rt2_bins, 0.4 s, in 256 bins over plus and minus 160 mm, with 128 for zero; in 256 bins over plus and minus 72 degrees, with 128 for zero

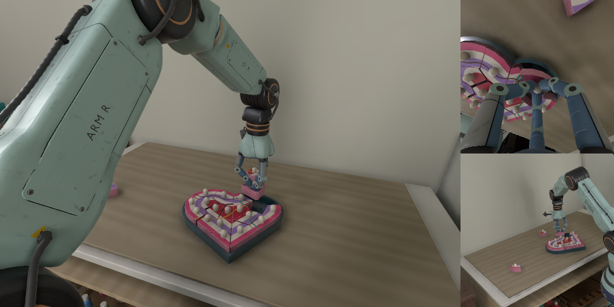R 49 -565 82, 0 1 -100, -89 -45 0, 8, tips 0 -12 143, 11 5 143, -11 6 143. Base. Camera -280 -14 452, 55 -73 -40, -79 -61 2

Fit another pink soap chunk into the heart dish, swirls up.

0 129 129 123 129 129 128 255 128 127 129 128 129 127 128 128 128 128 128 128
